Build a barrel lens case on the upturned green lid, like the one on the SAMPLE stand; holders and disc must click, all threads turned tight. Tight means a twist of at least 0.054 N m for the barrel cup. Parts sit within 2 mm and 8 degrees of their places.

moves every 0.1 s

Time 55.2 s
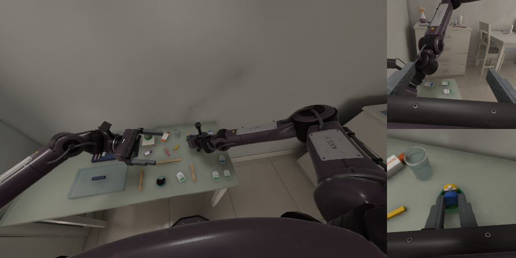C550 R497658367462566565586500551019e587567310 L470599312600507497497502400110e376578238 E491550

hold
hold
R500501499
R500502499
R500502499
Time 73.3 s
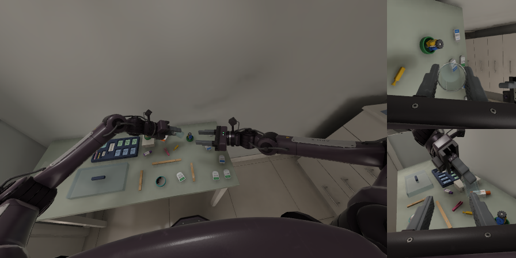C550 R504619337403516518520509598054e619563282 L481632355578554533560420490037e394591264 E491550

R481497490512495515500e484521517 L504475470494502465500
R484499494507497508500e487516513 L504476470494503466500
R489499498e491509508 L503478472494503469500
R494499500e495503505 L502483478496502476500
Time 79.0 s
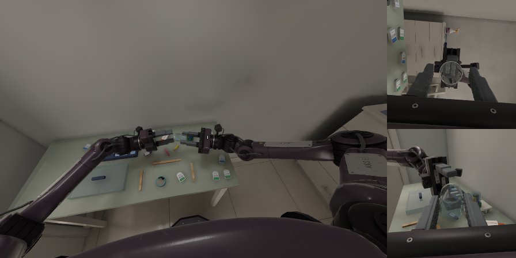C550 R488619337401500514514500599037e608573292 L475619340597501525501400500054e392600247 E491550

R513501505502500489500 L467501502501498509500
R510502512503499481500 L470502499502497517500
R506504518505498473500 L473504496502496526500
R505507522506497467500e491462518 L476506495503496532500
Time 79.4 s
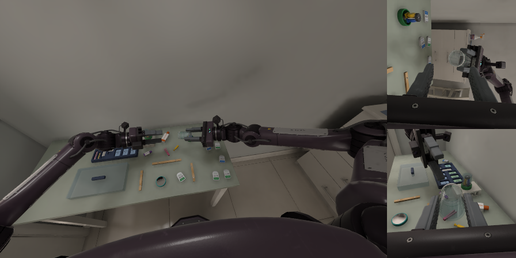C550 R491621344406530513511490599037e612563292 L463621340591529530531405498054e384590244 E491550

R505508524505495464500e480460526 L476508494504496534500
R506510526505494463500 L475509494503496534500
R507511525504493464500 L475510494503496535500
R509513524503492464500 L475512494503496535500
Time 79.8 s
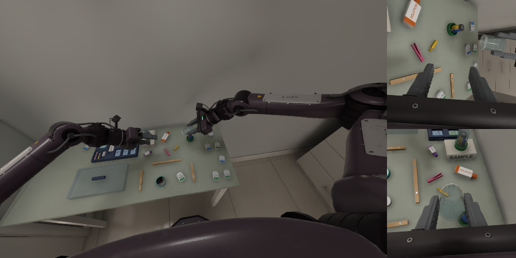C550 R494626355433574509493481598037e600547304 L452626337563568537575434497054e378579243 E491550

R509514524502491464500 L473513493503496536500
R509516524500490464500 L473513493503497535500
R509517523499489466500 L474512494502497534500
R509517522499489468500 L476512494501497531500
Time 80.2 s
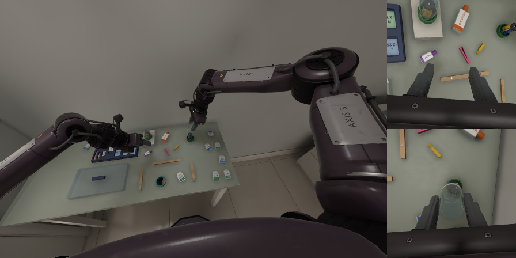C550 R499633366478598502469491595037e570535315 L440631335519589542598479500054e379576248 E491550

R507518517499492475500e424510506 L482508496501498524500
R504518510499495483500e444522502 L489505497501499516500e505496517
R503516503499497492500e468522501 L496502497501500508500e502495509
R501511499e486516501 L500500498500500503500e502497506
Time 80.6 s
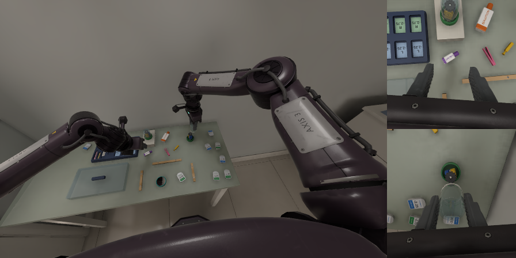C550 R501639371500600500462500593037e547540316 L436634333500590544600499500054e381575254 E491550

R501505498500500500500 Le502500504
R501502497 L502499499
hold
hold
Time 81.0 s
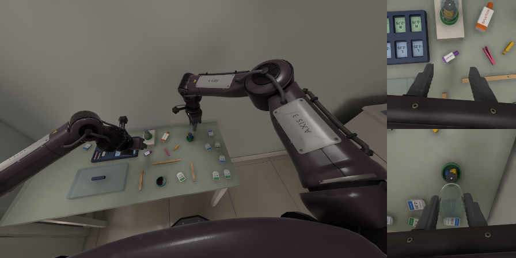C550 R500640370500600500462500593037e546541316 L436633334500590543600500501054e381574255 E491550

hold
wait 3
L502500499
R502500499
hold
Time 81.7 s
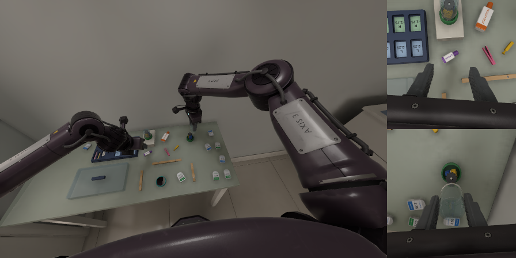C550 R500640370500600500462500593037e546541316 L436634334500590543600500501054e381575255 E491550

R502499498
hold
hold
R499501498
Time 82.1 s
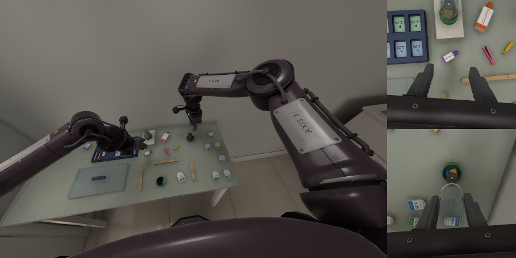C550 R500640370500600500462500593037e546541316 L436634334500590543600500501054e381575255 E491550

R496503497
R492506496500499500500
R490508495
R492511495
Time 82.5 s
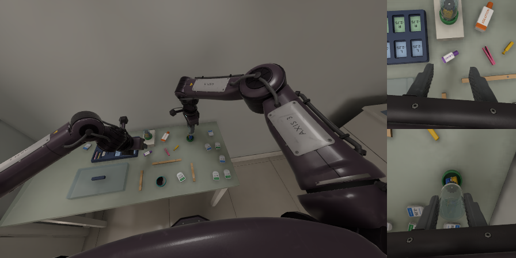C550 R496644369500600500461500592037e543543316 L436634334500590543600500501054e381575255 E491550

R496513497500500501500
R499514498
R501513498
R501510499
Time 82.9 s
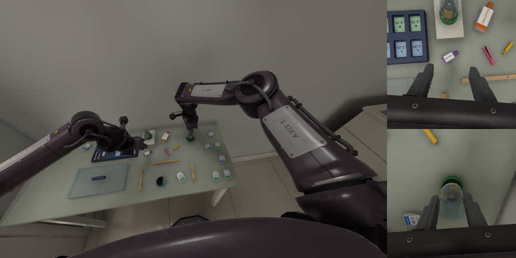C550 R495650368499600499461500592037e541547316 L436634333500590543600500501054e381575255 E491550

R501506499
R501502499
hold
hold
R502500498
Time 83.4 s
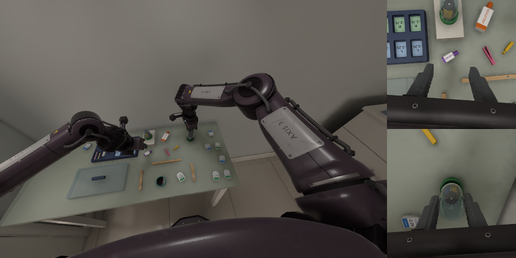C550 R495651369499600500461500592037e541549316 L436634334500590543600500501054e381575255 E491550

R502502498
R502504499
R502505499
R502505498
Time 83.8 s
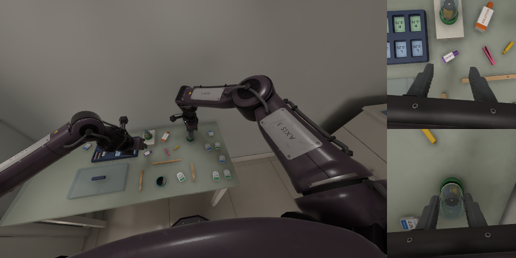C550 R496653368499600499461500592037e541550316 L436634334500590543600500501054e381575255 E491550

R501506498
R501506499
R501506499500500500500
R501506499
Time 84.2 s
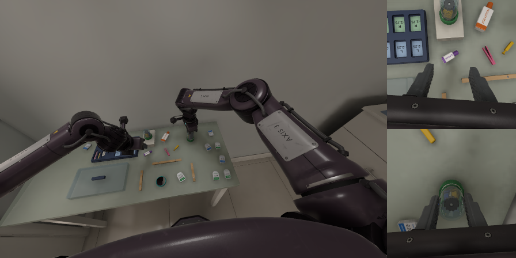C550 R496656369500600499461501592037e539552316 L436634334500590543600500501054e381575255 E491550

R501504498
hold
hold
hold
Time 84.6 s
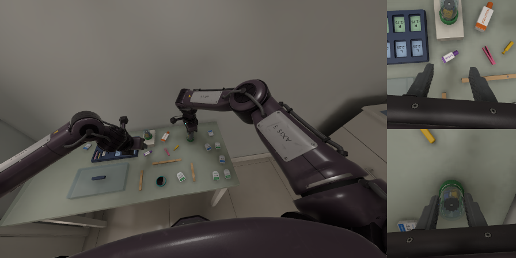C550 R496656369500600500461500592037e539552316 L436634334500590543600500501054e381575255 E491550

R501503499500507500500
R501503499500517500500
R501503499500529500500
R501503499500540501500
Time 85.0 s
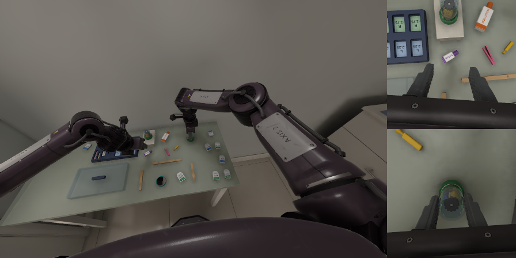C550 R495656369500600499493500600037e539554316 L436634334500590543600500501054e381575255 E491550

R501503499500546501500
R501503498500549500500
R502503498500550500500
R502503498500550501500
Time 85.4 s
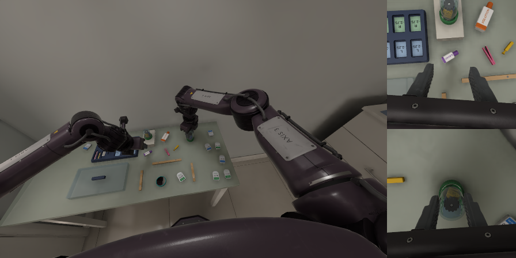C550 R496656369500600500562500579037e540559316 L436634334500590543600500501054e381575255 E491550

R502503498500550501500
R502503498500551500500
R502503498500551500500
R502503498500550500500
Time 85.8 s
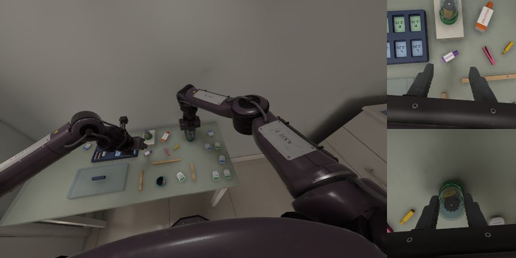C550 R496656370500600501599500514037e541563316 L436634334500590543600500501054e381575255 E491550

R502503498500550501500
R501503498500551501500
R502503497500551500500
R501503497500550500500
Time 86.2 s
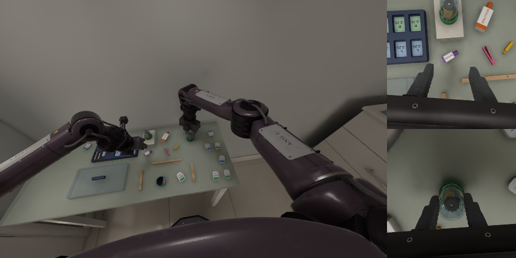C550 R496656370501600501582500442037e541566315 L436634334500590543600500501054e381575255 E491550

R501503497500550500500
R501503497500550501500
R501503497500551501500
R501503497500551500500
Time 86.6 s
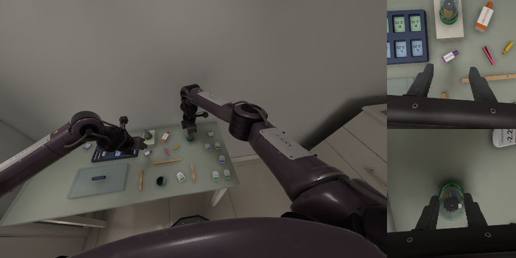C550 R496657369501600500520500402037e541569314 L436634334500590543600500501054e381575255 E491550

R501503497500550500500
R501503497500550500500
R502503498500550501500
R501503498501551500500
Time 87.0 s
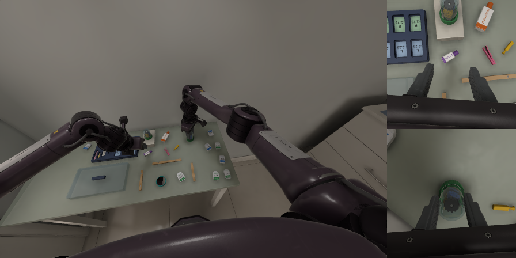C550 R496657369501600500447500415037e540571314 L436634334500590543600500501054e381575255 E491550

R502503497500551500500
R502503497500551500500
R502503498500551500500
R502503498500550500500
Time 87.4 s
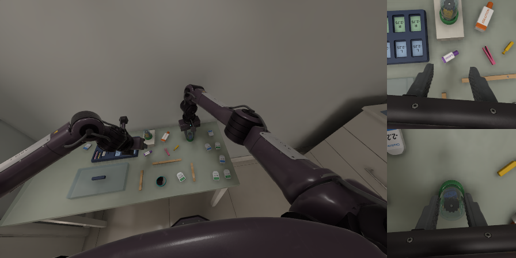C550 R496657369501600499403501475037e539573313 L436634334500590543600500501054e381575255 E491550

R502503498500548500500
R502503498500544500500
R502503498500534500500
R502503498500523500500
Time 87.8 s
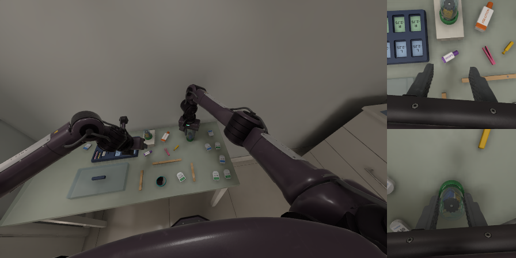C550 R495657369500600499405501532037e539574312 L436634334500590543600500501054e381575255 E491550

R503503497500512500500
hold
hold
R502501498
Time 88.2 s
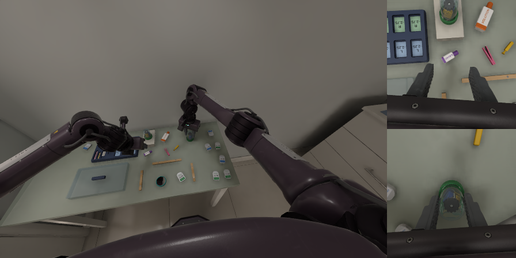C550 R495657369500600499407500538037e540575312 L436634334500590543600500501054e381575255 E491550

R502500498500500500510
R502499498
hold
hold
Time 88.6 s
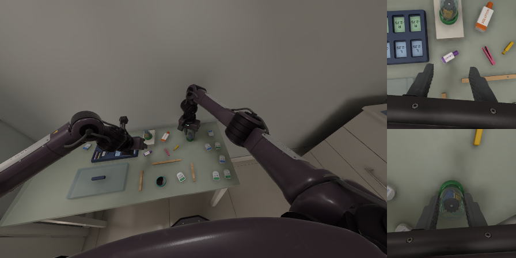C550 R496657369500600499407500538042e540575312 L436634334500590543600500501054e381575255 E491550

hold
hold
R502499498500499500500
R502499498500492500500
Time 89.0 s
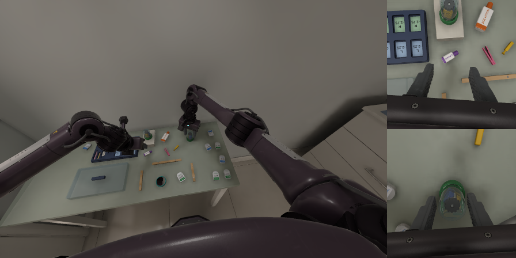C550 R496657369500600499407501536047e540575312 L436634334500590543600500501054e381575255 E491550

R501499498500482500500
R502499498500469500500
R502499497500458500500
R502498497500450500500
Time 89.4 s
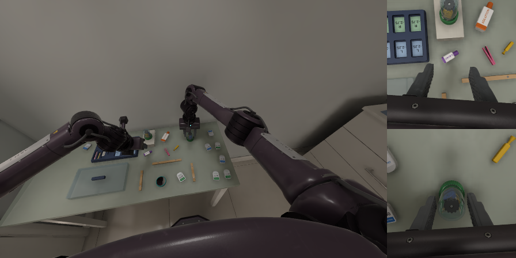C550 R496657368501600499401501484047e540574312 L436634333500590543600500501054e381575255 E491550

R503498498500447500500
R503499499500446500500
R502499499500446500500
R501499498500446500500e497492501
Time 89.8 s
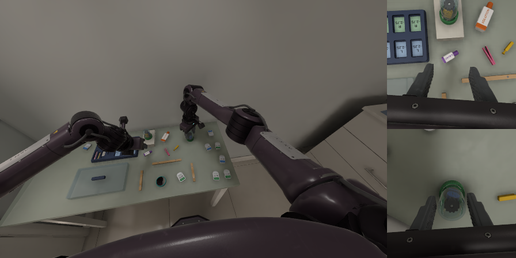C550 R496657369501600500444501417047e540572313 L436634333500590543600500501054e381575255 E491550

R501499498500446501500
R502498499500447500500
R502499498500447500500
R501499498500446500500
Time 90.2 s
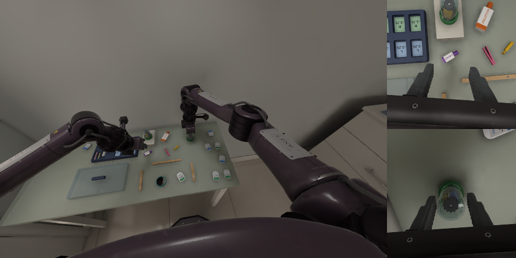C550 R496657369501600501522500403047e541570314 L436634334500590543600500501054e381575255 E491550

R501499498500446500500
R501499498500446500500
R501499499500446500500
R501499499500446500500
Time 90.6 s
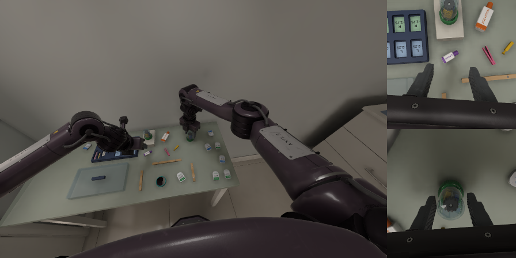C550 R496657369501600501587500450047e542567315 L436634334500590543600500501054e381575255 E491550

R500499498500446500500
R501499498500446500500
R501499498500446500500
R501499498500446501500
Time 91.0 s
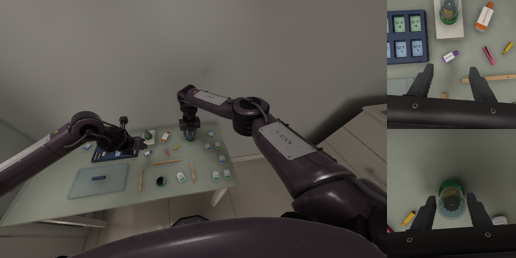C550 R496657369500600501595500530047e542564315 L436634333500590543600500501054e381575255 E491550

R501499498499447501500
R502499498500449500500
R501498498500453500500
R502499497500464500500
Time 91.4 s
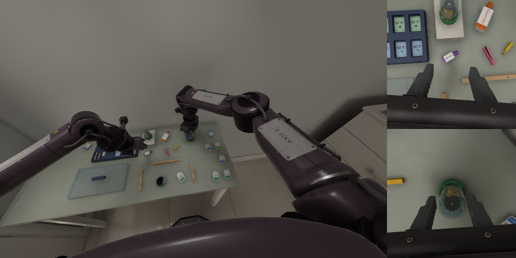C550 R496657369500600500551500586047e541561316 L436634334500590543600500501054e381575255 E491550

R501499498500476500460
R502500498500488500460
R501499499500497500460
hold
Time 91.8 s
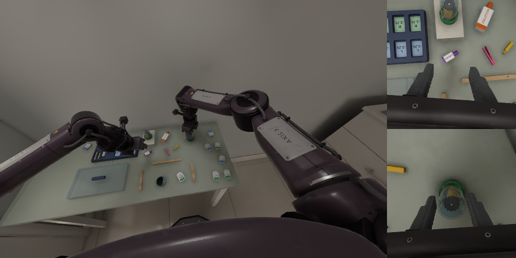C550 R496657369500600500537500593040e541560316 L436634334500590543600500501054e381575255 E491550

hold
R501499498500500501490
R501500498500500501490
R502500498500500500490
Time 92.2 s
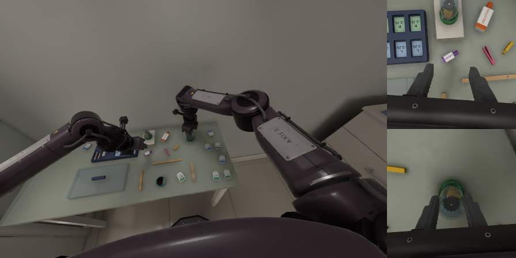C550 R495657369499600500537501593037e541560316 L436634334500590543600500501054e381575255 E491550

hold
R502502498500504500500
R502503498500510500500
R502503498500522500500
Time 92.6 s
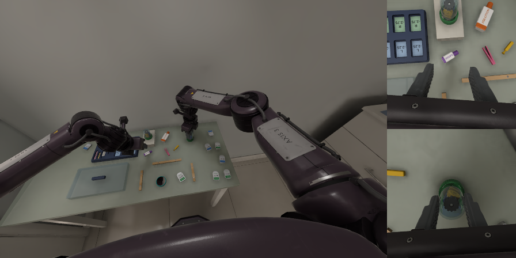C550 R496657369499600500547500588037e541560316 L436634334500590543600500501054e381575255 E491550

R502503498500534500500
R502503498500543500500
R502503499500548500500
R502503499501551500500
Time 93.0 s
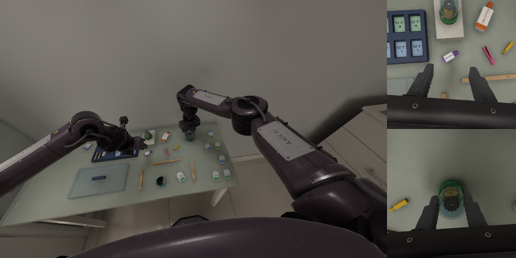C550 R495657369500600500591500541037e540563315 L436634334500590543600500501054e381575255 E491550

R502503499501551500500
R503503498500551500500
R503503498500552500500
R503503498500552500500
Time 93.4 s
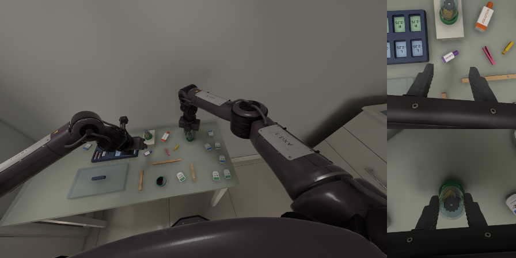C550 R496657369500600501594500466037e541567315 L436634334500590543600500501054e381575255 E491550

R503503498500551500500
R503503498500551500500
R503503497500551499500
R503504497500551499500
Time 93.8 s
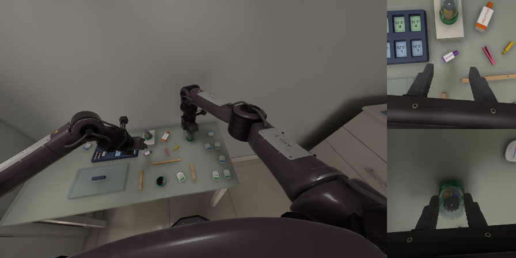C550 R496657370501600501545500410037e540569314 L436634334500590543600500501054e381575255 E491550

R503504497500552500500
R503505497500552500500
R503507497500551500500
R503509496500550499500
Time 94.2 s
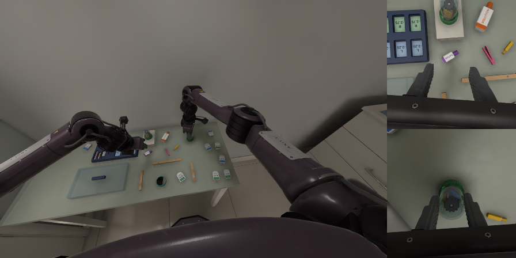C550 R496657370501600501470501405037e539571314 L436634334500590543600500501054e381575256 E491550

R503511496500549500500
R503512496499545500500
R503513496499539500500
R503513496499533500500
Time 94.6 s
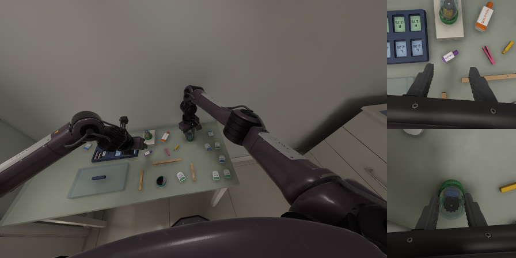C550 R495657370501600500420501440037e538573313 L436634334500590543600500501054e381575256 E491550

R503513496499528500500
R503513496499526500500
R503513496499526500500
R503513496499526500500
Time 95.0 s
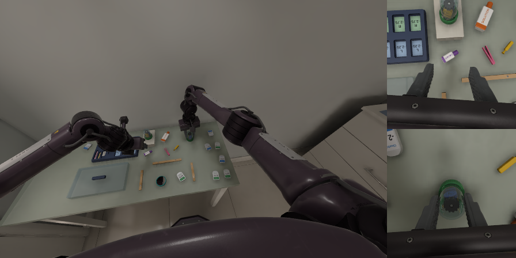C550 R495657370501600500403501475037e538573313 L436634334500590543600500501054e381575256 E491550

R503513496499524500500
R504513496499518500500
R504513496499512500500
R504513496499507500500
